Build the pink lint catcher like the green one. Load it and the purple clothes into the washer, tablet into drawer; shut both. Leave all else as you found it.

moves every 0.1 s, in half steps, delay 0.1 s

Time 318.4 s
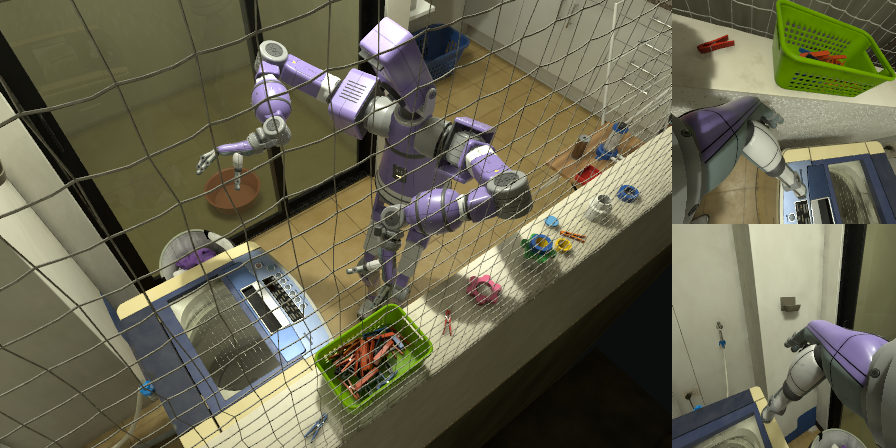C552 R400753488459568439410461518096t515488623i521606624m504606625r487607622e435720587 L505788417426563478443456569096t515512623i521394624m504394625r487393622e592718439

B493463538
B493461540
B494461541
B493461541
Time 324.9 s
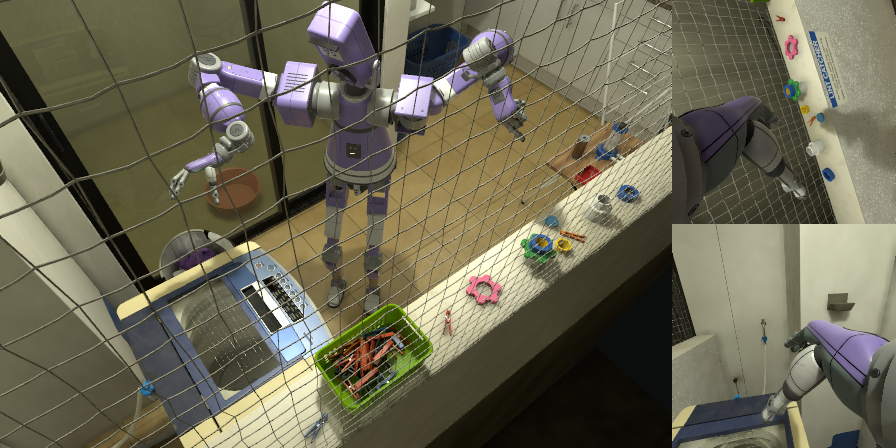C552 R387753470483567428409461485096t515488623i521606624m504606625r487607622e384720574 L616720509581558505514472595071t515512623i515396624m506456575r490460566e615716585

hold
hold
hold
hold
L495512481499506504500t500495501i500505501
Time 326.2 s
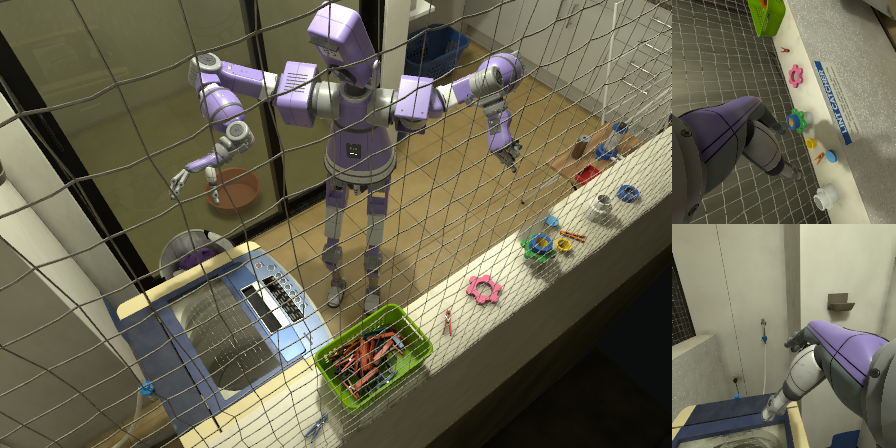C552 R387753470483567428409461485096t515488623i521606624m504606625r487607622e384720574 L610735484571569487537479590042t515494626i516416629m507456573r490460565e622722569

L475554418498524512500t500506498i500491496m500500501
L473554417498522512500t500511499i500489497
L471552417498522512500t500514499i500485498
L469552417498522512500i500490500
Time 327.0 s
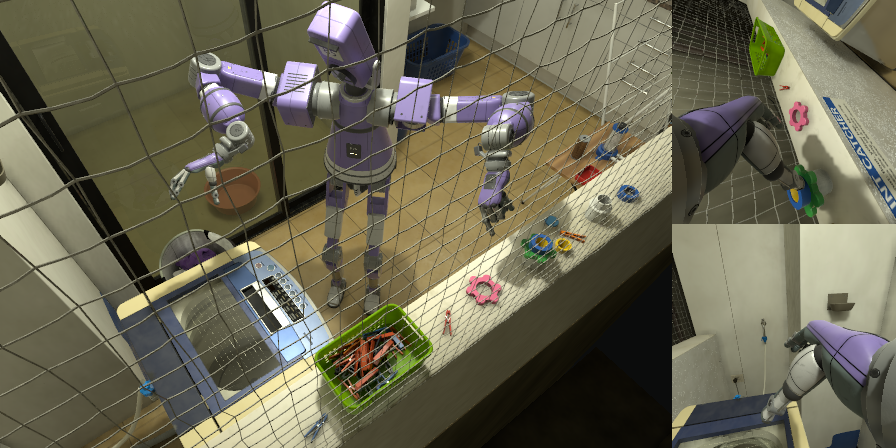C552 R387753470483568428409461485096t515488623i521606624m504606625r487607622e384720574 L598758448550580467566489574059t515504624i515403626m506456574r490460566e626739541

L463548422497518510500
L463548422499520510500
L464546424499518510500
L470538437499514508500
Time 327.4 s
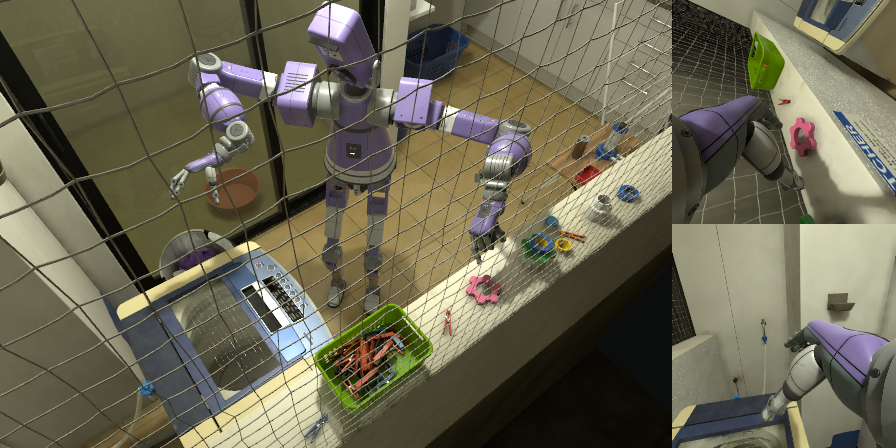C552 R387753470483568428409461485096t515488623i521606624m504606625r487607622e384720574 L590769431538584460576496565059t515504624i515403625m506456574r490460566e622754525

L478528456497510506500
L489514478
hold
L500500500500500500500
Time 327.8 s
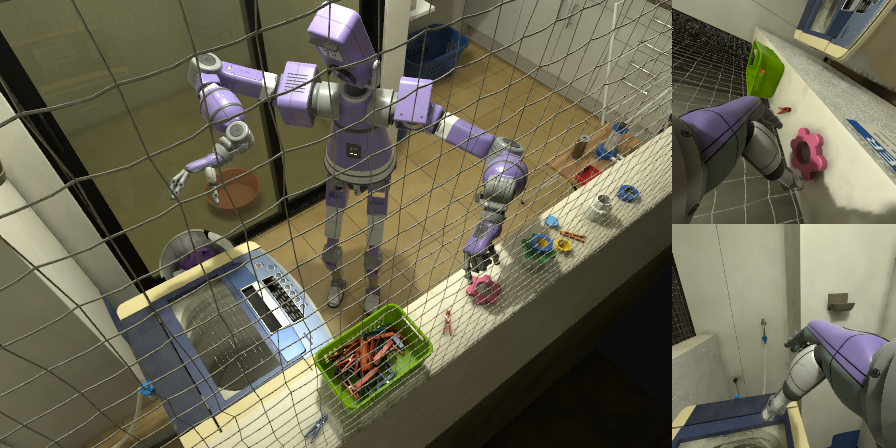C552 R387753470483568428409461485096t515488623i521606624m504606625r487607622e384720574 L585775421531585457581500559059t515504624i515403625m506456574r490460566e616761516

hold
L500502498
L504514488
L505528478500502500500
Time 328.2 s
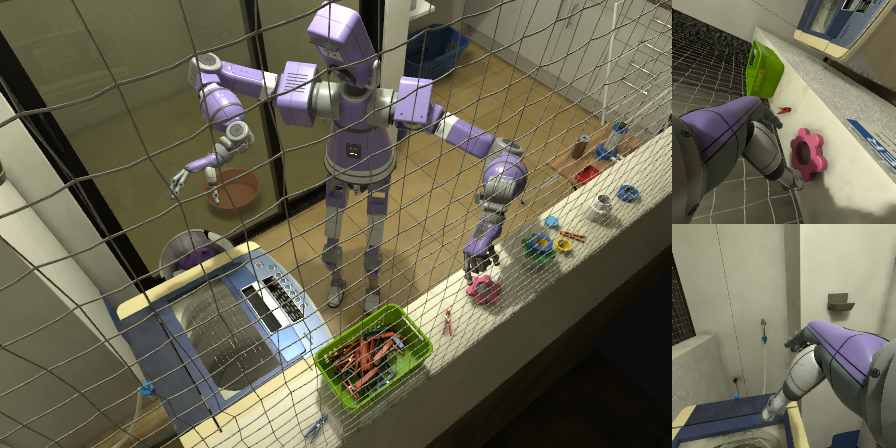C552 R387753470483567428409461485096t515488623i521606624m504606625r487607622e384720574 L585776420531585457581500559059t515504624i515403625m506456574r490460566e616761516

L505538477
L507538479
L506536485e500504500
L504532488e502502502
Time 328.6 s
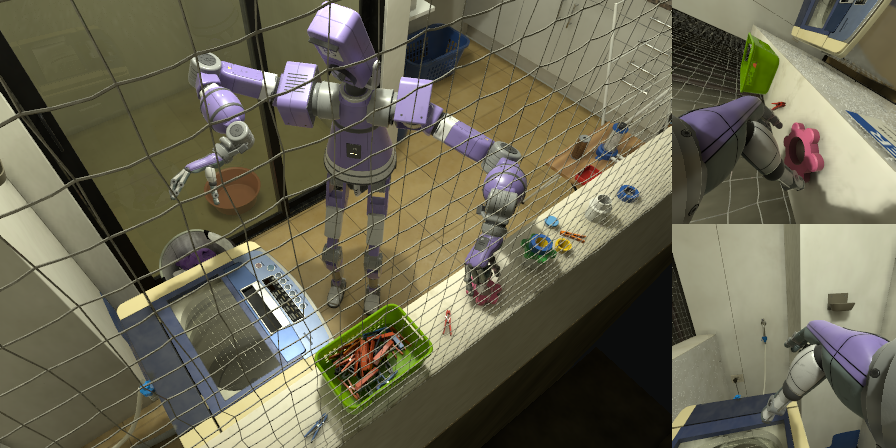C552 R387753470483568428409461485096t515488623i521606624m504606625r487607622e384720574 L587783415531585457582500558059t515504624i515403625m506456574r490460566e614764514

L505528493498500500500e500506502
L505526495
L503516496
hold
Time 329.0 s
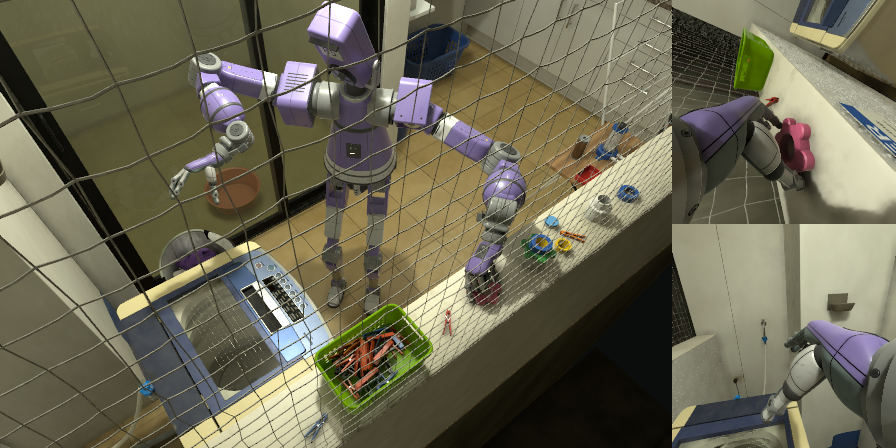C552 R387753470483567428409461485096t515488623i521606624m504606625r487607622e384720574 L588789414531584456582500558059t515504624i515403625m506456574r490460566e615765515

hold
Lt500496500i500503500
Lt500494500i500505500
Lt500494500i500505500
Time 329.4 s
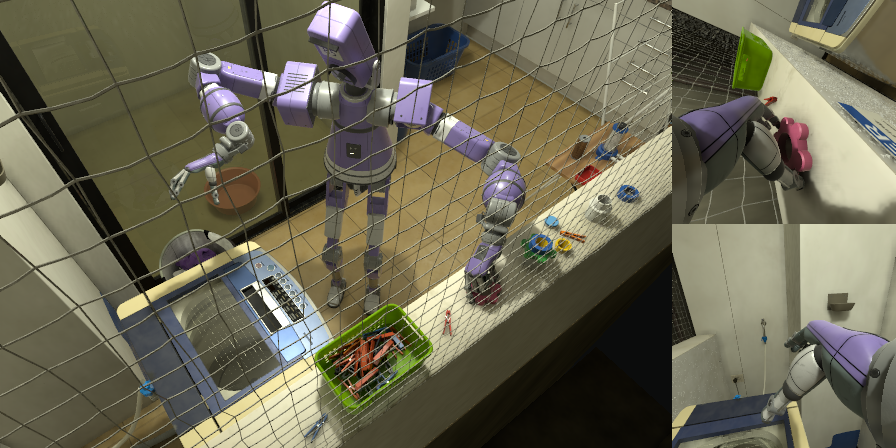C552 R387753470483568428409461485096t515488623i521606624m504606625r487607622e384720574 L587789414531584456582500558056t515502624i515405625m506456574r490460566e614766515

Lt500494500i500505500
Lt501494500i500505500
Lt501494500i500506500
Lt501494500i500506500
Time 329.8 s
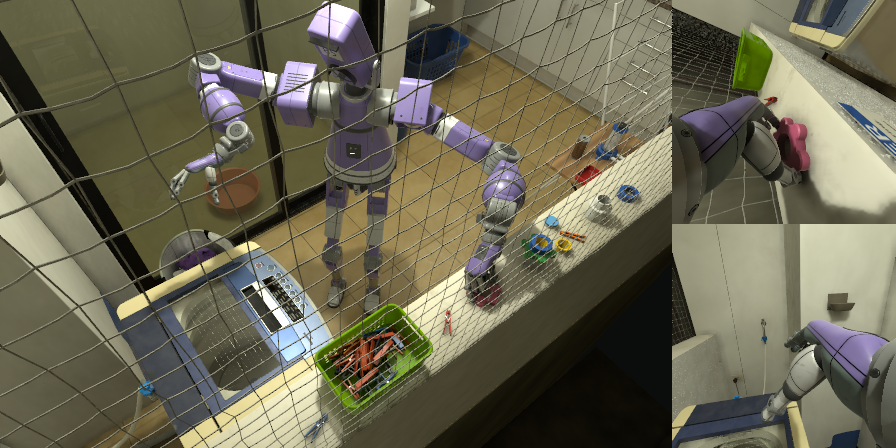C552 R387753470483567428409461485096t515488623i521606624m504606625r487607622e384720574 L587789414531584456582500558047t514496624i515411625m506456574r490460566e614766515

Lt500499500i500501500
Lt501493500i501506500m500500499r500500499
Lt501488500i501511500m500500497r500500497
Lt501484500i501515500
Lm500500497r500500497
Lt501484499i501516499m500500497r500500497
Lt502484499m500500497
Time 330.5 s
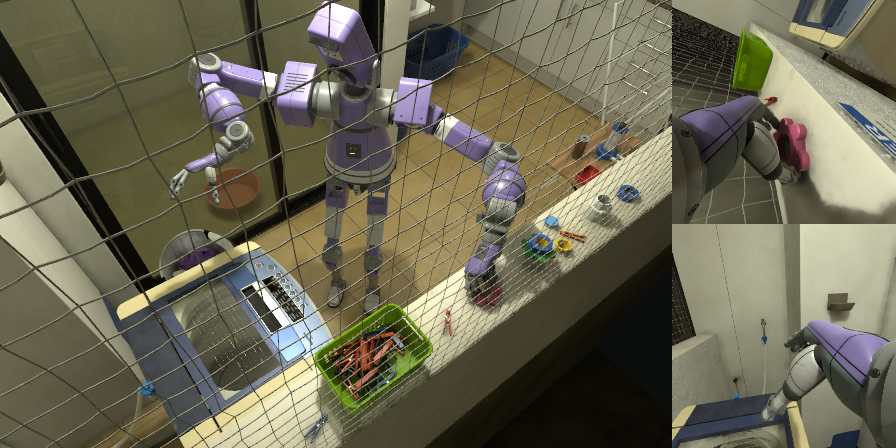C552 R387753470483567428409461485096t515488623i521606624m504606625r487607622e384720574 L587789414531584456582500558042t514492624i515414625m506456571r490460562e614766515

Lm500500497r500500497
L500496500
L506476503m500500497r500499497
L509448505
L515420510500498500500m500500497r500499498
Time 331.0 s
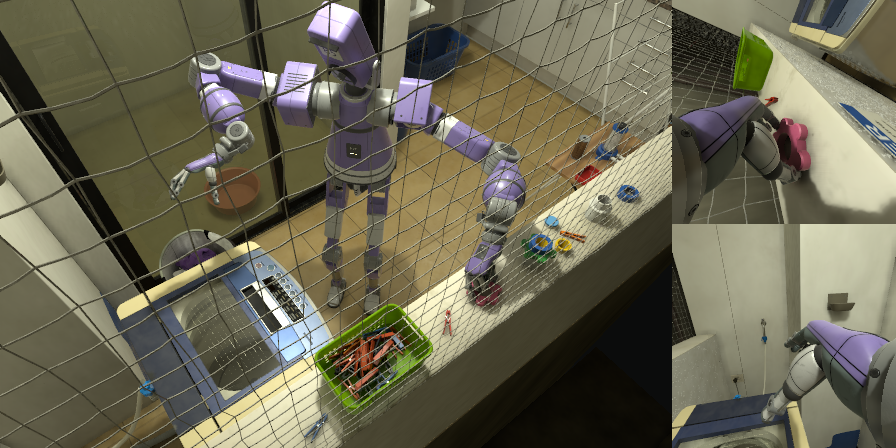C552 R387753470483568428409461485096t515488623i521606624m504606625r487607622e384720574 L588787414531585456582500558041t515492624i515415625m506456567r490460559e615765515

L520404515
L529400520500498500500
L543406526500498500500t500484499m500499498r500499499
L563432539500496500500
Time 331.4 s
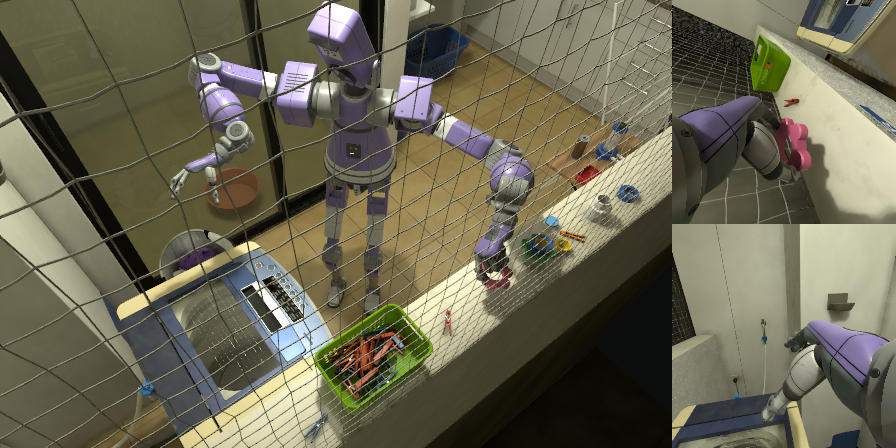C552 R387753470483567428409461485096t515488623i521606624m504606625r487607622e384720574 L592769417531584456581500559041t515492624i515415625m506456564r490459557e615760513

L580462552
L589486559
L593496560
L591500559500498500500
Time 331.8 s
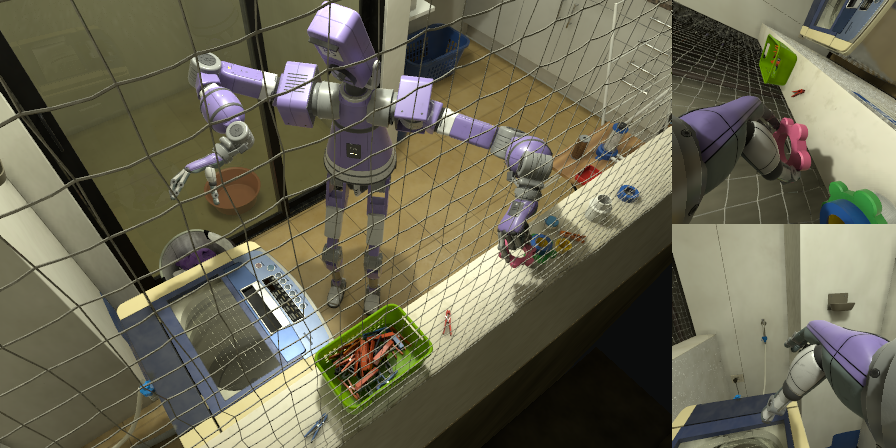C552 R387753470483568428409461485096t515488623i521606624m504606625r487607622e384720574 L607759427532584457580500560042t515492624i515415625m506455563r490458556e621752524

L591500559e523418598
L594500562
L592502562500498502500
L593502560
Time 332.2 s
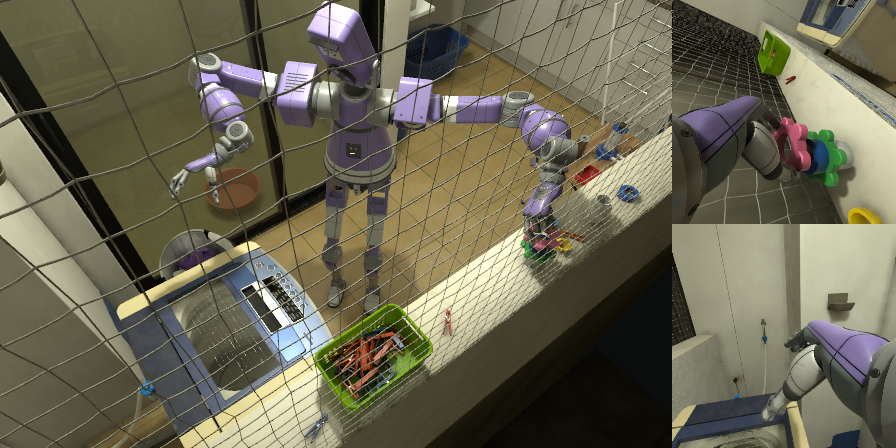C552 R387753470483567428409461485096t515488623i521606624m504606625r487607622e384720574 L627759441533584457579500561042t515492624i515415625m506455563r490458556e626737544

L593502560502498500500
L592502562
L591502559502498500500
L591502559
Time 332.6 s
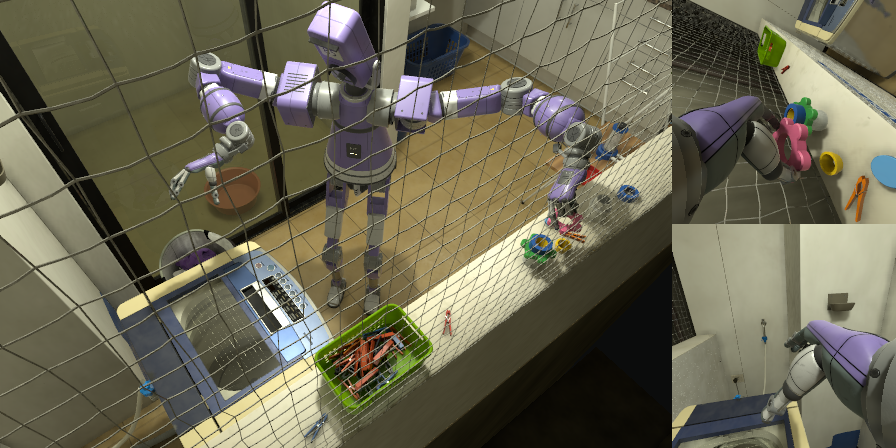C552 R387753470483567428409461485096t515488623i521606624m504606625r487607622e384720574 L646759454533584457579501562042t515492624i515415625m506455563r490458556e627734554

L593504560500498498500
L593504560500496498500
L589502559
L574508549
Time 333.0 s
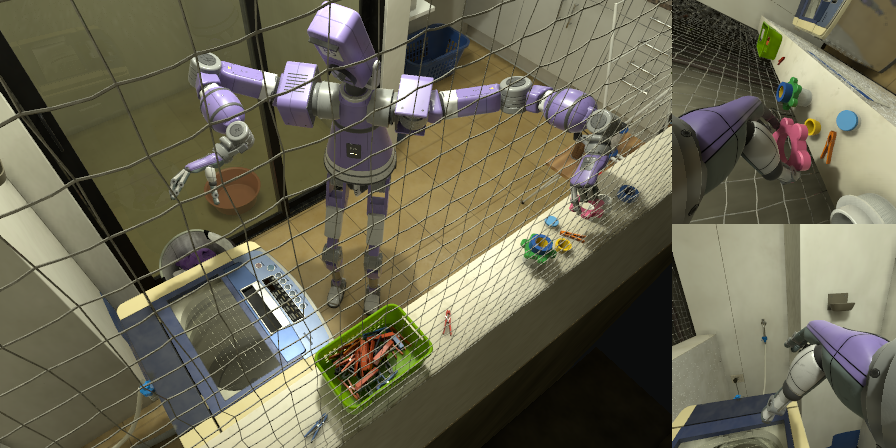C552 R387753470483567428409461485096t515488623i521606624m504606625r487607622e384720574 L665760467534584457578501563042t515492624i515415625m506455563r490458556e627735556

L559514539
L548520529
L541522526502498500500
L537524523
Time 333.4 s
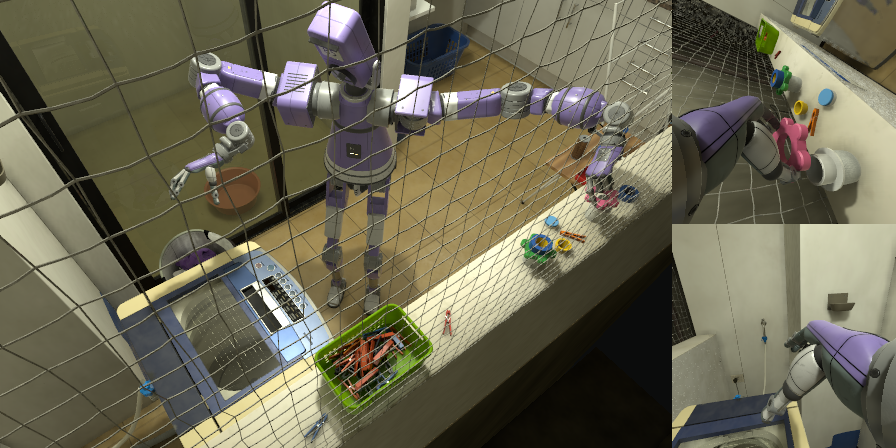C552 R387753470483567428409461485096t515488623i521606624m504606625r487607622e384720574 L679762476534584458578501563042t515492624i515415625m506455562r490458556e627737551

L531522521
L521514511
L508506503
hold
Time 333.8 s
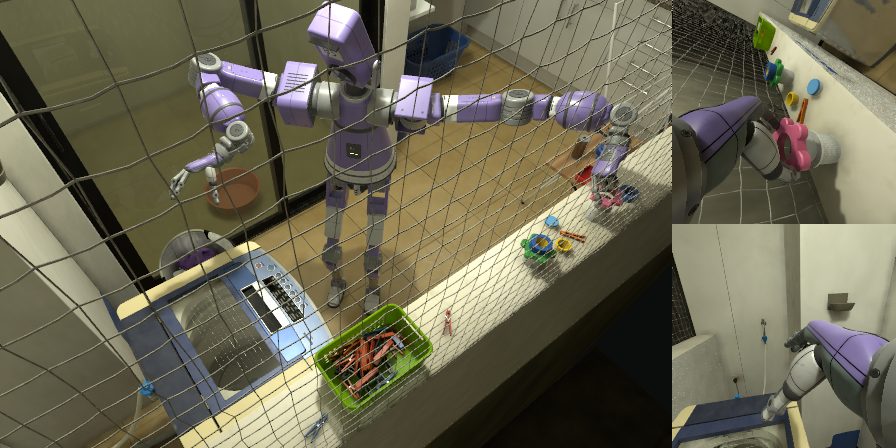C552 R387753470483567428409461485096t515488623i521606624m504606625r487607622e384720574 L685767481533584458577501564042t515492624i515415625m506455562r490458556e627738545

L500498500500498498500
hold
hold
hold
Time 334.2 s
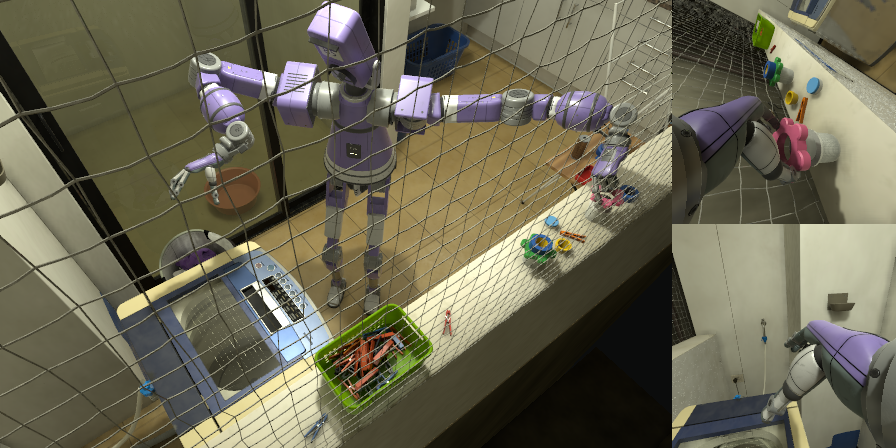C552 R387753470483567428409461485096t515488623i521606624m504606625r487607622e384720574 L685767481535584459576500564042t515492624i515415625m506455562r490458556e627738546

L498502498
L498504498
L500508500
L500510500
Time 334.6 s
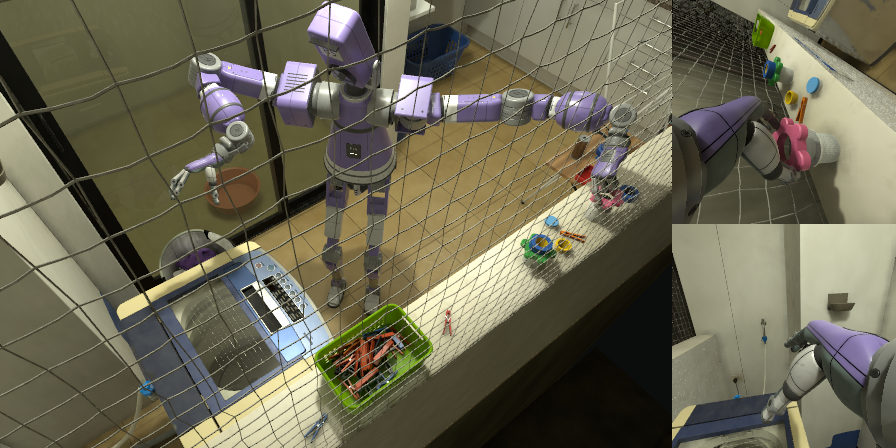C552 R387753470483568428409461485096t515488623i521606624m504606625r487607622e384720574 L685767480535584459576500564042t515492624i515415625m506455562r490458556e627739546

L500510500
L500510500
L500512500
L500512500
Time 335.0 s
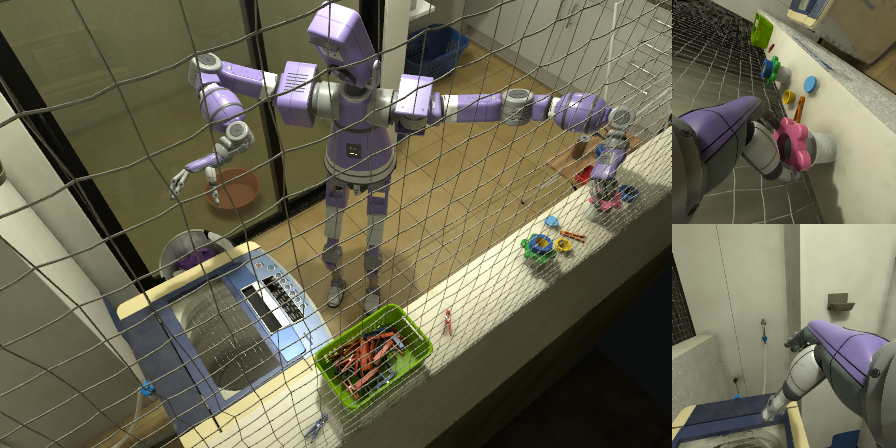C552 R387753470483567428409461485096t515488623i521606624m504606625r487607622e384720574 L685770480535584459576500564042t515492624i515415625m506455562r490458556e627740547

L500510500
L500510500
L500510500
L500510502
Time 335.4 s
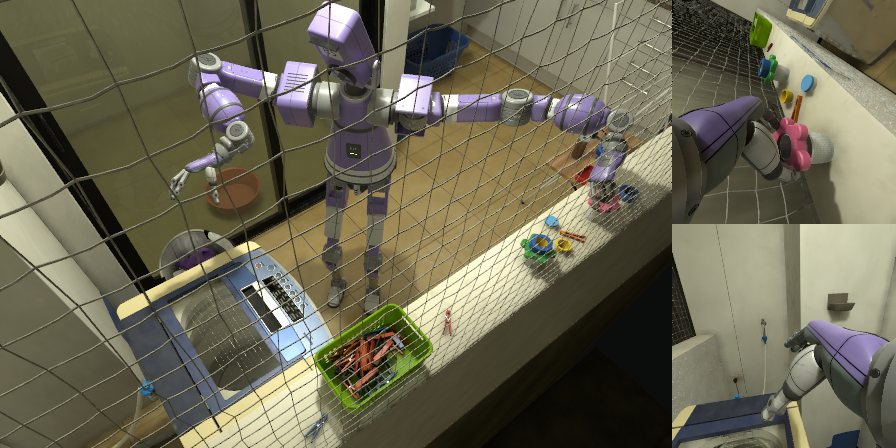C552 R387753470483567428409461485096t515488623i521606624m504606625r487607622e384720574 L685772480535584459576500564042t515492624i515415625m506455562r490458556e627740548

L500510502
L500512500
L500512500
L500510500
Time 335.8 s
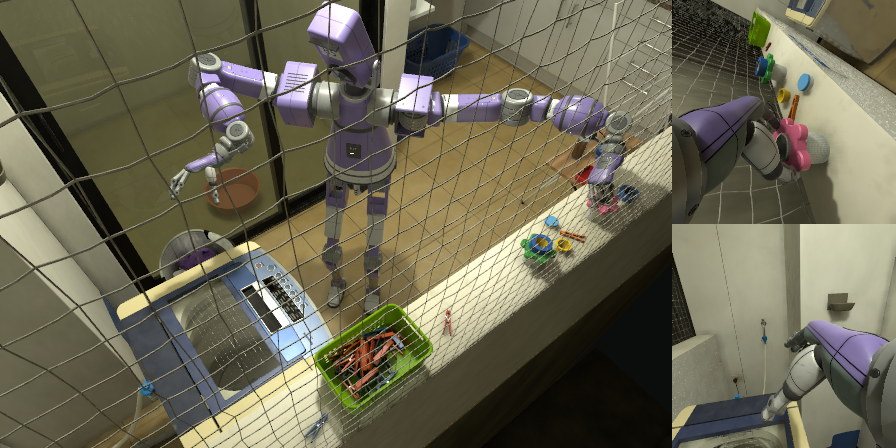C552 R387753470483567428409461485096t515488623i521606624m504606625r487607622e384720574 L685774480535584459576500564042t515492624i515415625m506455562r490458556e628741549

L500510500
L500510500
L500508500
L500500498
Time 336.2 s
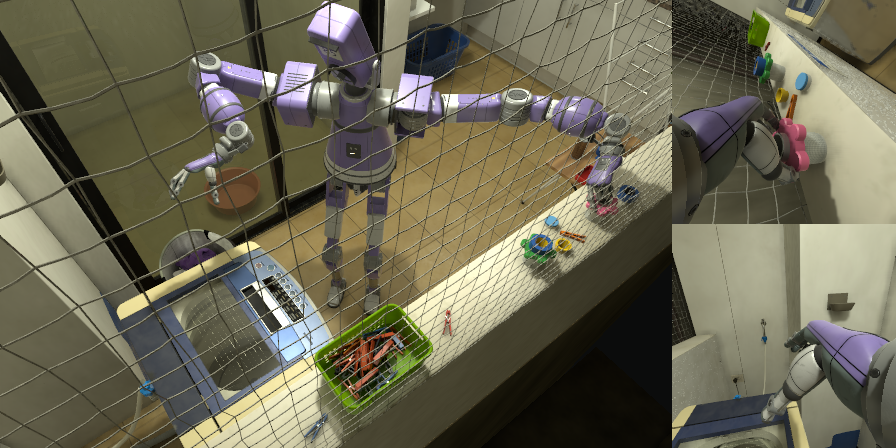C552 R387753470483567428409461485096t515488623i521606624m504606625r487607622e384720574 L685776480535584458576500565042t513492624i514414625m506455562r490458556e628742550

hold
hold
L500500500
hold
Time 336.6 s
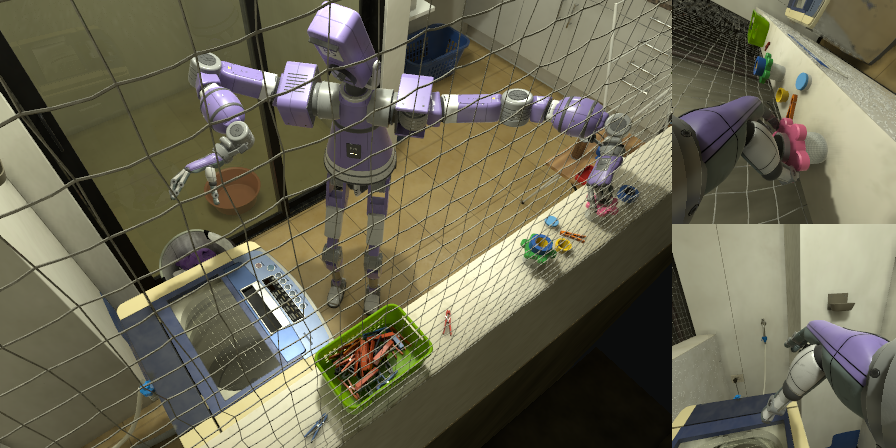C552 R387753470483568428409461485096t515488623i521606624m504606625r487607622e384720574 L685776480535584459576500564042t514492624i515414625m506455562r490458556e628742550

hold
Lt501492500i501508500
Lt501500500i500501500
Lt500501500i500499500
Lt500502500i500498500
Lt500502500i500498500
Lt500503500i500497500
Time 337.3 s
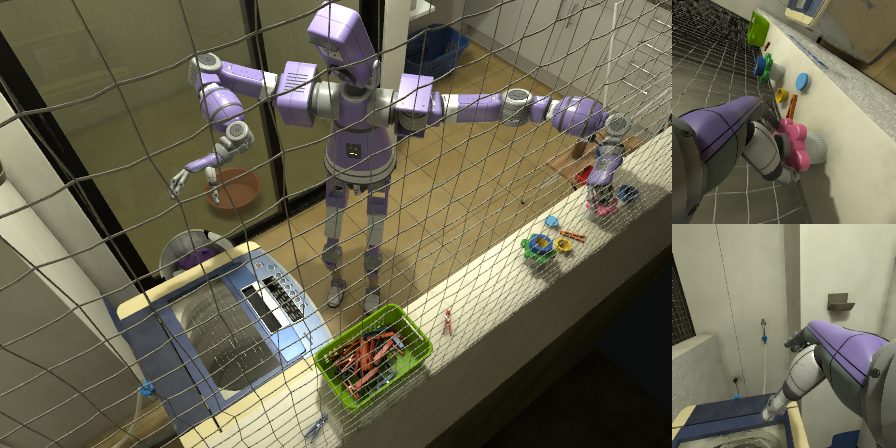C552 R387753470483567428409461485096t515488623i521606624m504606625r487607622e384720574 L685776480535584459576500564045t514494624i515412625m506455562r490458556e628742550

Lt500509500i500491500m500501504r500501504
Lt501511500i500489500m500501506r500502506
Lt501507500i500493500m500500506r500502507
Lt501502500i500499500m500500506r500501506
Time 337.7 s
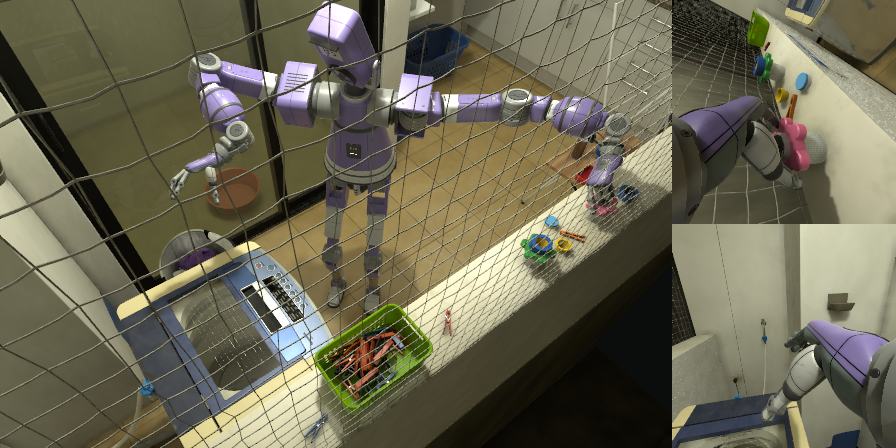C552 R387753470483567428409461485096t515488623i521606624m504606625r487607622e384720574 L685776480535584459576500564060t514504624i515402625m506456567r490459561e628742550

L498486502m500500506
L495462507t500499500
L481446505500504500500r500500501
L464442495500512500500
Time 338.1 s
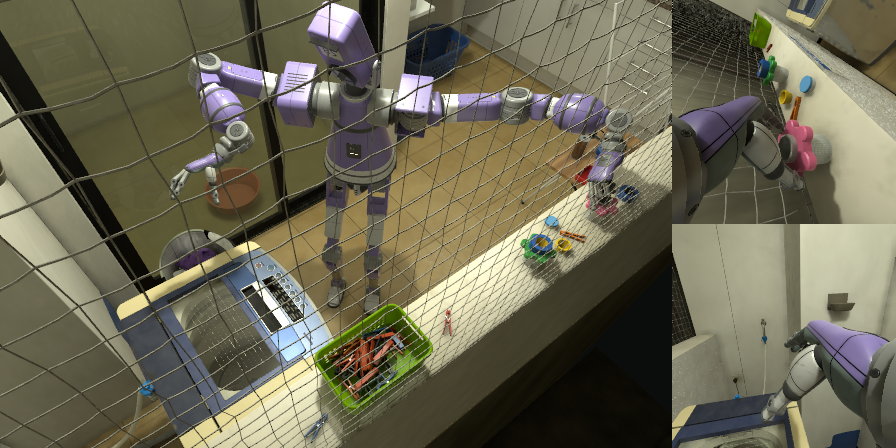C552 R387753470483567428409461485096t515488623i521606624m504606625r487607622e384720574 L684771481535584459577500564059t515504624i515402625m506456574r490460565e628741550

L445458476500520500500t500494500i500506500
L423480457500530500500t500489500i500512500
L415502444498536500500t500488500i500512500
L414514437498538500500t500498500i500501500
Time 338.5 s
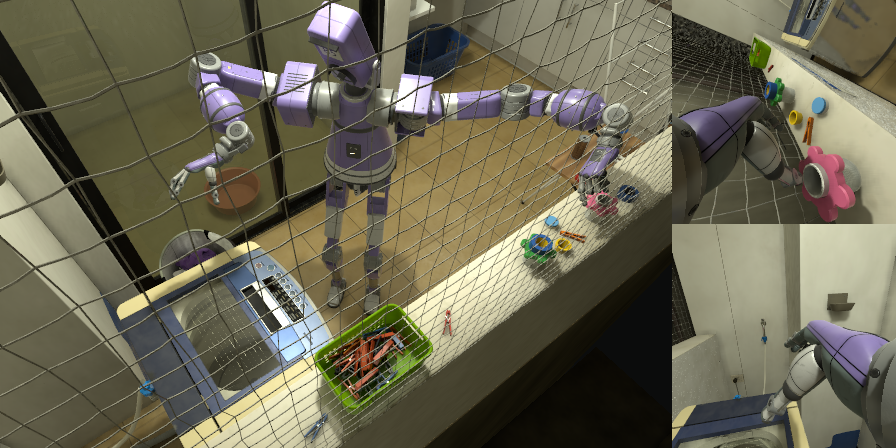C552 R387753470483568428409461485096t515488623i521606624m504606625r487607622e384720574 L671763475528584454586500550047t515496624i515411625m506456574r490460566e627738552

L422526435498538502500t500493500i500506500m500500499r500500499
L431536434498538500500t500496500i500504500m500500501r500500501
L444540442500532500500t500496500
L458534454500526500500t500498500i500503500m500500501r500500501
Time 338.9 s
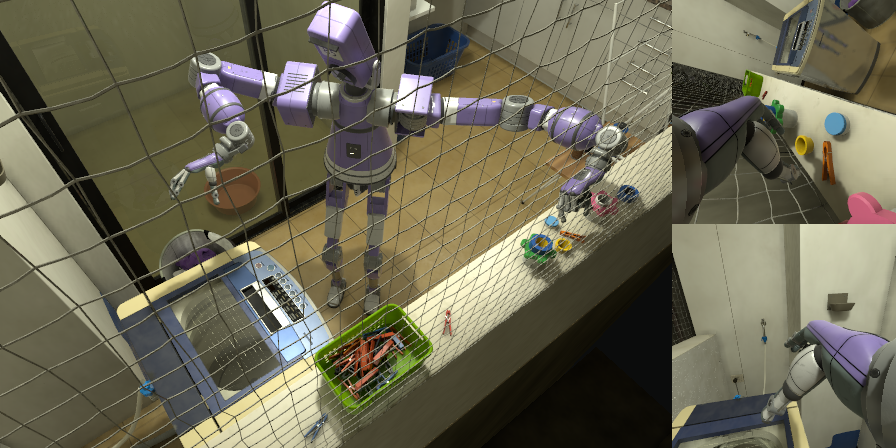C552 R387753470483568428409461485096t515488623i521606624m504606625r487607622e384720574 L655769460514583447597500525037t515489624i515417625m506456574r490460566e627742543

L474522470500516500500t501492500i501508500m500500498r500499498
L488510486500508500500t500499500i500502500m500500499r500500499
Lt500502500i500497500
Lm500500501r500500501
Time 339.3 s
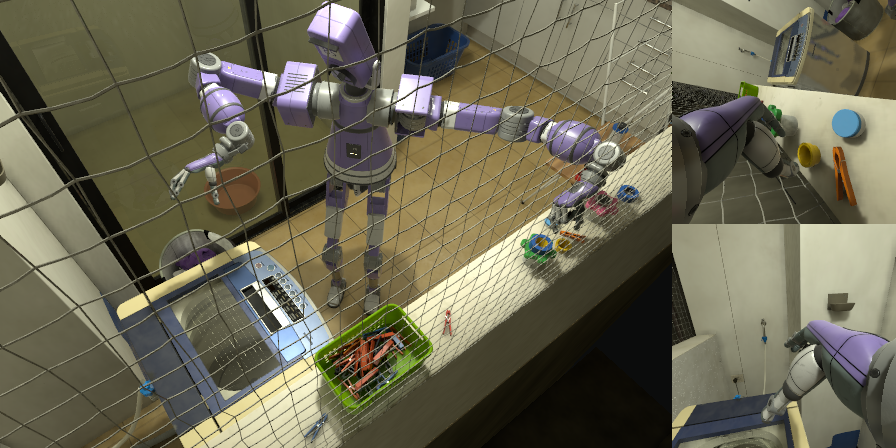C552 R387753470483567428409461485096t515488623i521606624m504606625r487607622e384720574 L650773455508584446599500515031t515486625i515422625m506456573r490460565e625746535

Lt500502500
L501508494
L502522486
L501534482
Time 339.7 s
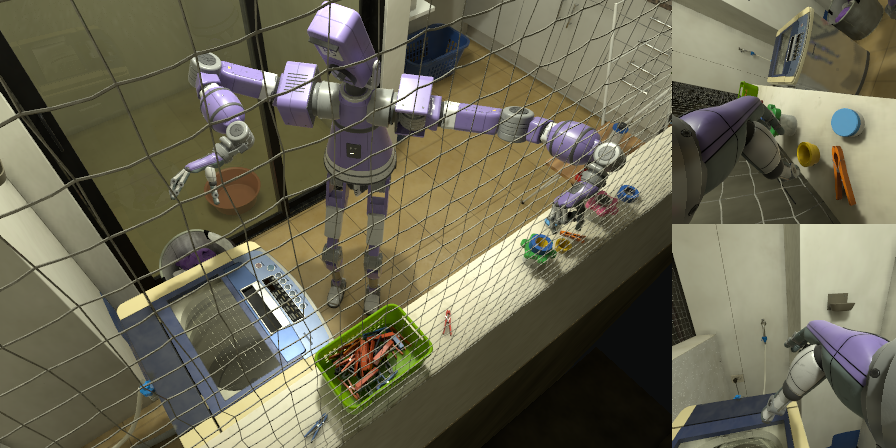C552 R387753470483567428409461485096t515488623i521606624m504606625r487607622e384720574 L650774454508584446599500515037t515489625i515418625m506456574r490459566e625746534

L500536484
L502534486
L501532490
L501530492
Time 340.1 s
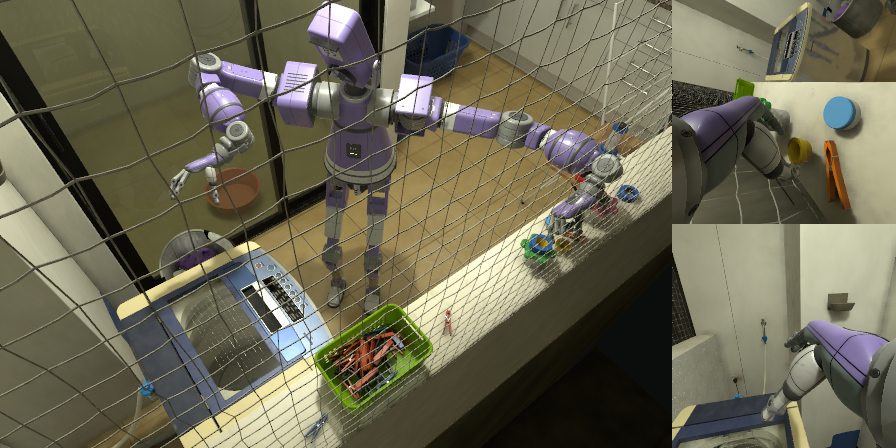C552 R387753470483568428409461485096t515488623i521606624m504606625r487607622e384720574 L651782451508584446599500515037t515489625i515418625m506456574r490459566e624748531

L501528492
L501520494
hold
L502502500
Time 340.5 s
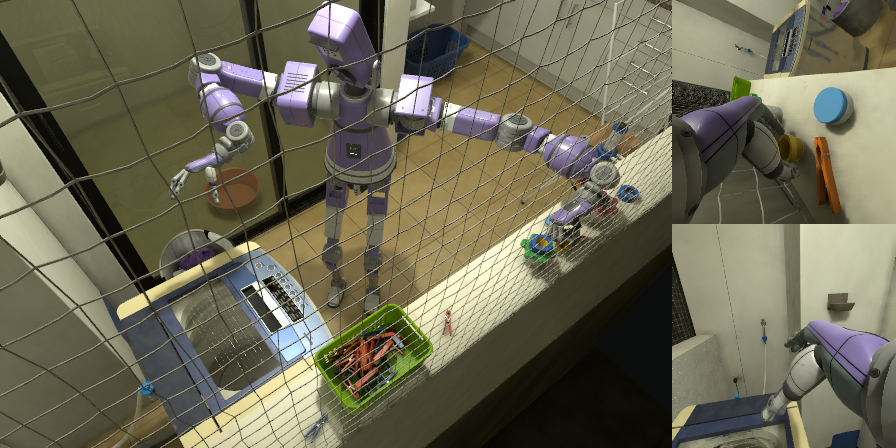C552 R387753470483568428409461485096t515488623i521606624m504606625r487607622e384720574 L651787449508584446599500515037t515489625i515418625m506456574r490459566e624749529

Lt500497500i500503500
L500500500t500494500i500505500
Li500505500
Lt500496500i500505500
Lt500496500i500505500
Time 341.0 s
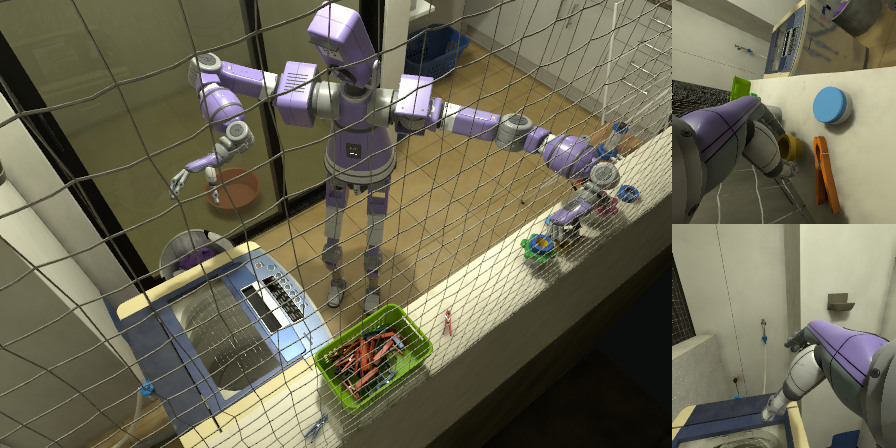C552 R387753470483567428409461485096t515488623i521606624m504606625r487607622e384720574 L651787450508584446599500515030t515484625i515422625m506456574r490459566e624749529

Lt500496500i500505500
Lt500496500i500505500
Lt500498499i500503499
Lt500493499i501508499m500500498r500500498
Lt501487497i502513497m500500497r500500497
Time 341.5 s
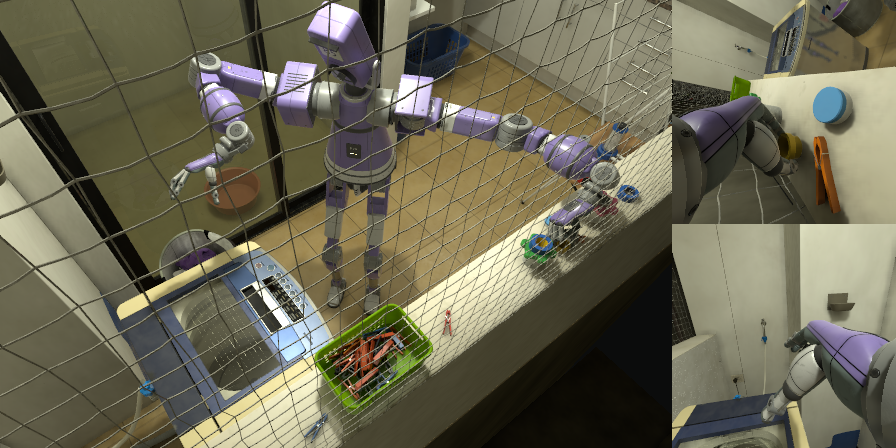C552 R387753470483568428409461485096t515488623i521606624m504606625r487607622e384720574 L651787450508584446599500515025t515482624i515426625m506456574r490459566e624749529

Lt501485497i502514497m500500497
Lt501484497i501514497m500500497r500500497
Li501514497m500500497r500500497
Lm500500497
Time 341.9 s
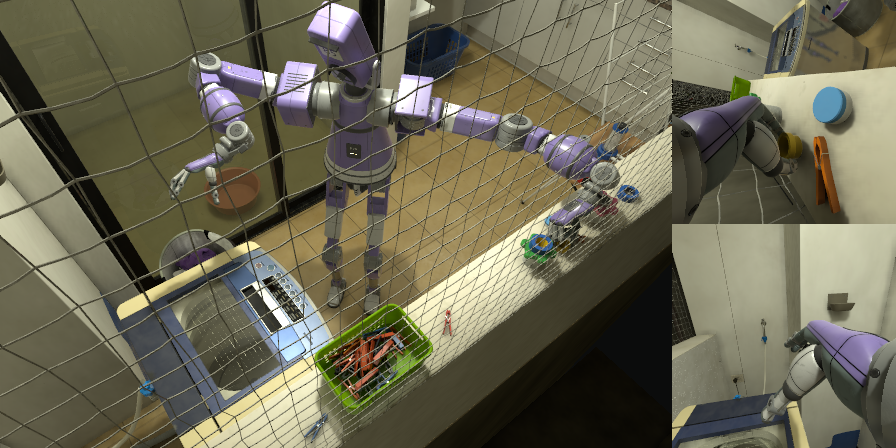C552 R387753470483567428409461485096t515488623i521606624m504606625r487607622e384720574 L651787450508584446599500515023t515480624i515428625m506456570r490459562e624749529

Lm500500497r500500497
L500496500
L505478505500496500500m500500497r500499497
L511456510500494500500
L516430514500490500500m500500497r500499498
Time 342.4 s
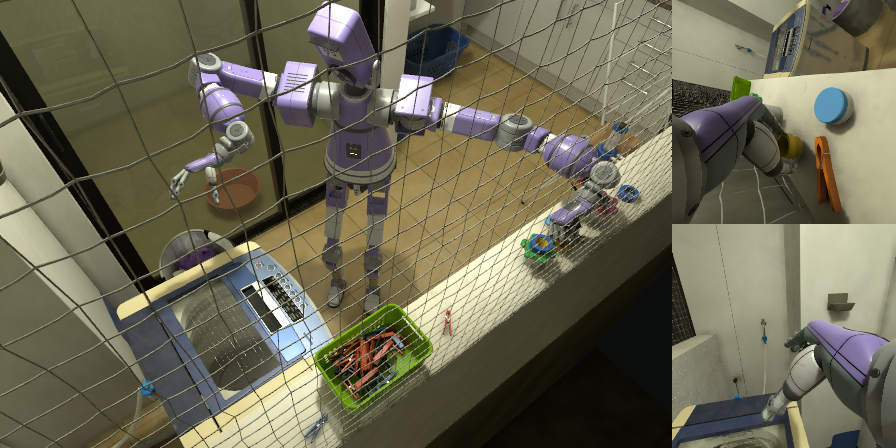C552 R387753470483568428409461485096t515488623i521606624m504606625r487607622e384720574 L651785450509584446599500516023t515480624i515428625m506456566r490459558e624749530

L520416519500486500500
L529412526500482500500
L540422534500478500500m500499499r500499499
L550446543500472500500
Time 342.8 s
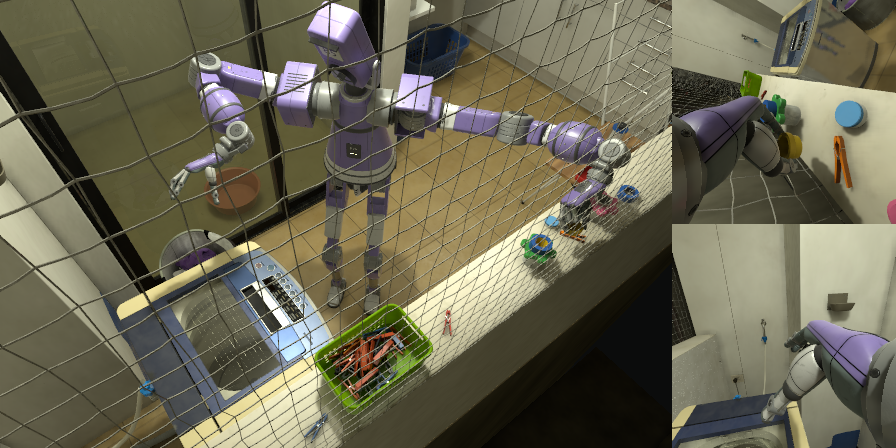C552 R387753470483567428409461485096t515488623i521606624m504606625r487607622e384720574 L656769454514584447597500525023t515480624i515428625m506456563r490458557e624746531

L559470551500466500500
L563490553500466500500
L565500556500466500500
L556506548500472500500
